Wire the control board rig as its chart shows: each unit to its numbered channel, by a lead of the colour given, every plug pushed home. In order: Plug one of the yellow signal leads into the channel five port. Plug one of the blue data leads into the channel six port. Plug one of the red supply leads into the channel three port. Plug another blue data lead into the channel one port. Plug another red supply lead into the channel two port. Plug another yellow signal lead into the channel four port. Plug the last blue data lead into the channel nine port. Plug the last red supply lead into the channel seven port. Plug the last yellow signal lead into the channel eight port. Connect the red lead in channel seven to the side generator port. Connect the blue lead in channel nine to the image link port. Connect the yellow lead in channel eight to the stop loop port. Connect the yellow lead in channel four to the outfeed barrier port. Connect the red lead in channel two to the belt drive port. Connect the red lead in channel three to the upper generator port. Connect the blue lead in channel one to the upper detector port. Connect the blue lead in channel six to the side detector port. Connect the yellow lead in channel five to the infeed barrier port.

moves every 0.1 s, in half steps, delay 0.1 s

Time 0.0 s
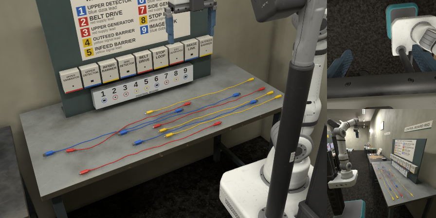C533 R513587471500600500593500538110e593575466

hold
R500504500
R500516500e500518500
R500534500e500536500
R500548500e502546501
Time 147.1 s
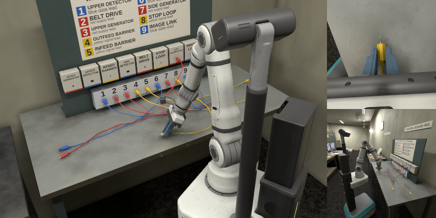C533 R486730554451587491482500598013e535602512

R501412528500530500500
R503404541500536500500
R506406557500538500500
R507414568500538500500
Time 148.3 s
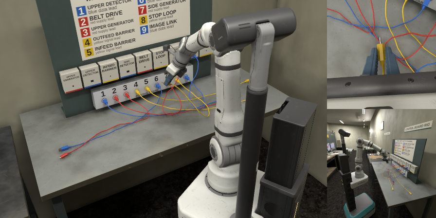C533 R491687597458587527554500584013e542599500

R513472608500540500500
R512482609502540501500
R502498606503538499500
R492514601503536499500
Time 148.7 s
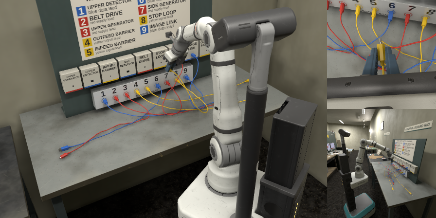C533 R494681619467587537575501566013e539602512

R482526587500530500500
R478532571500522500500
R481528551502512501500
R482522536
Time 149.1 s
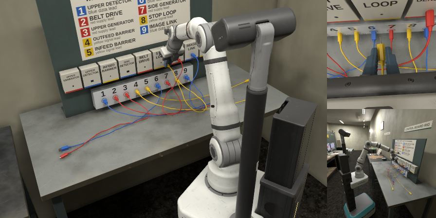C533 R491685637476587543588500548013e533608527

R489510520
R496504505500500500500
hold
hold
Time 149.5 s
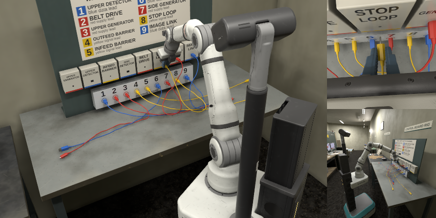C533 R488688642477586545589500546013e531611532

R500500500
hold
R499500504
R497500508
R497500509
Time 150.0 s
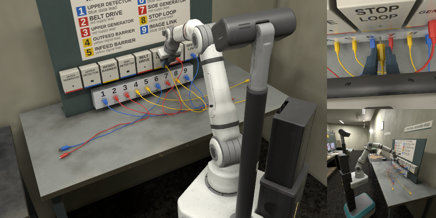C533 R488688642477586545589500546013e531611532

R497500509
R497500509
R494500511
R494500511
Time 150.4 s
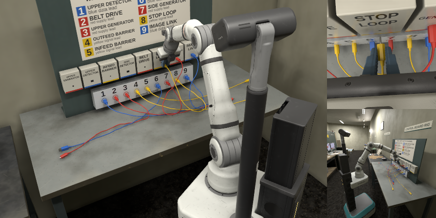C533 R488688644477586545589500546013e530612534

R495500509
R497500509
R495498509
R494500511
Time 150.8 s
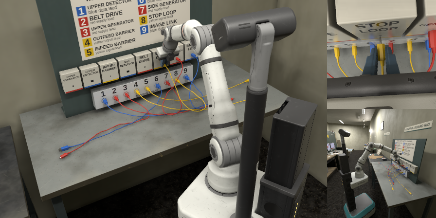C533 R486688646477586545589500546013e530613536

R494500511
R494500511
R494500513
R494500513
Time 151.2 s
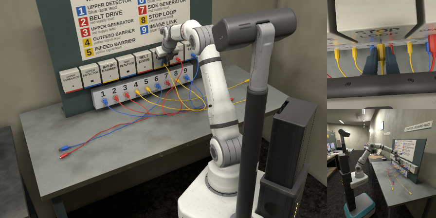C533 R486688648477587544589500546013e529614537

R493500515
R491500516
R491500516
R493500515
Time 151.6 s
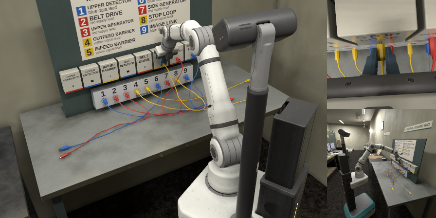C533 R485688649477587544589500546013e528615539

hold
hold
R499500504
R501500498
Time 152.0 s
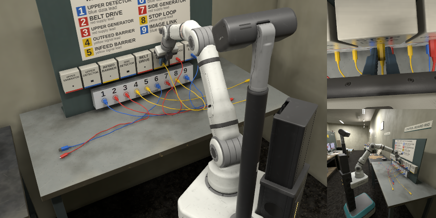C533 R485688650477587544589500546013e528616539

hold
hold
R501500498500500500511
hold
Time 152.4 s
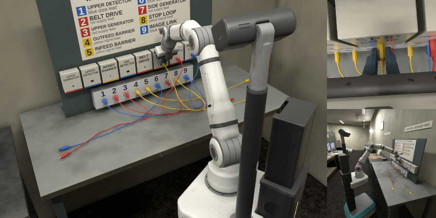C533 R485688650477586545589500546013e528615538

hold
hold
hold
R504488493
R510472482
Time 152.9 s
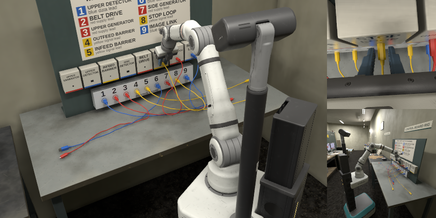C533 R485688649477586545589500546024e528615538

R518458464
R527454446
R541460434500506500500
R553472429500518500497
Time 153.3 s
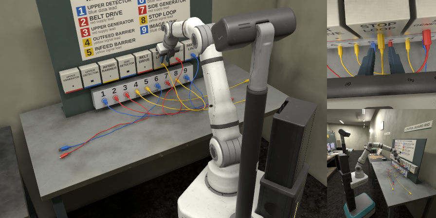C533 R488681643477586545589500546024e531610531

R567488438498530499500
R578500455498538499500
R590510471498540499500
R592516482498540499500
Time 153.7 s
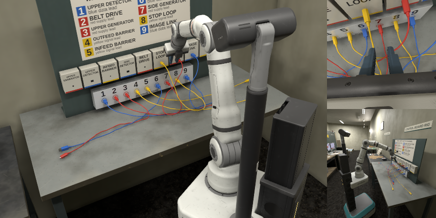C533 R502678630485586549596500529021e537604516

R592520489499540497500
R593522493499540497500
R594522496500540500500
R594524496500540500500
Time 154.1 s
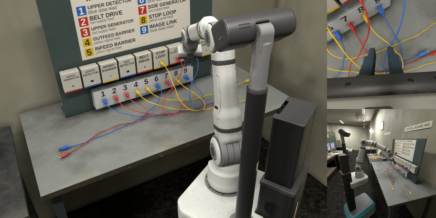C533 R521682628500586550600500501021e540602512

R593526493501540498500
R593528493499540497500
R591532492498540499500
R589536494500540500500
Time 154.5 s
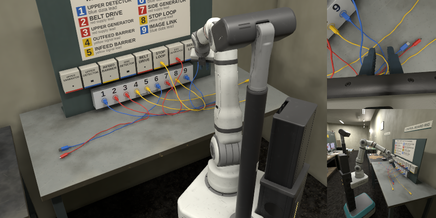C533 R540687627514586548596500473021e543602513

R586538495501540498500
R585542492501540498500
R582548494498540499500
R580550493500540500500
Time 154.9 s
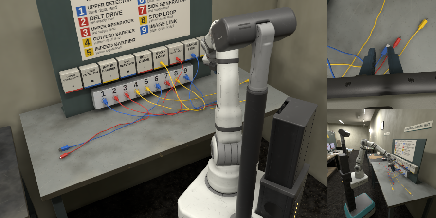C533 R558695626527586543584500447021e545603517

R580550495500540500500
R577552496501540498500
R577552498499540497500
R574554499500540500500
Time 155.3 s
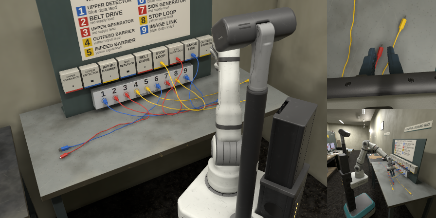C533 R575706625537587533566500425021e549607526

R568550499500538500500
R559544501500532500500
R546538501500524500500
R538530500501516498500
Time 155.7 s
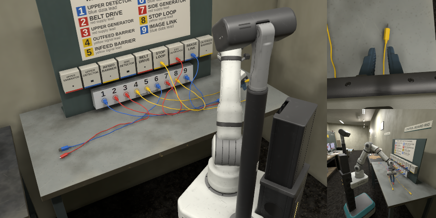C533 R589716625545587522544500410021e553612536

R525518500
R510508501500502500500
hold
hold
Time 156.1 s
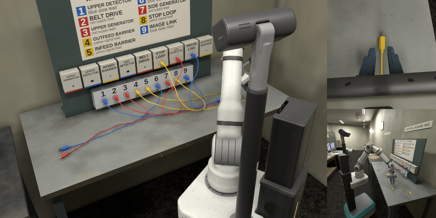C533 R594721625546587519537500407021e556615540

R500500500
R504512501500504500500
R509526503500508500500
R515538505500510500500
R517542506500510500500
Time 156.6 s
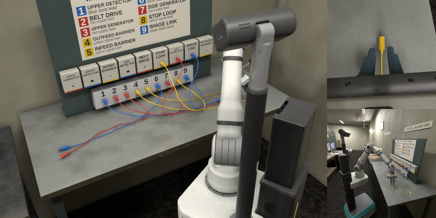C533 R595723625547587517534500406021e556616542

R517540506500508500500
R517534506500506500500
R513526504
R509518503
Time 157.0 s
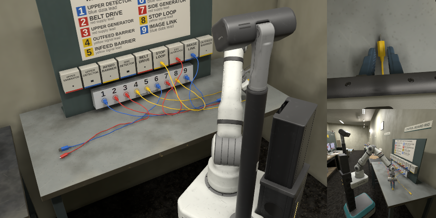C533 R599731627548587514529500404021e558621548

R506510502
hold
R500500500
R498498499501500498479
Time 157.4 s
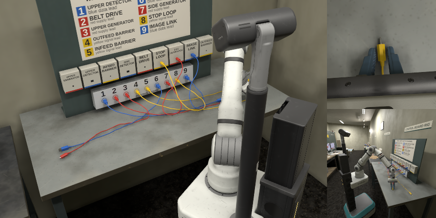C533 R600734627548587514528500404021e559622550

hold
R500500500500500500500
hold
hold
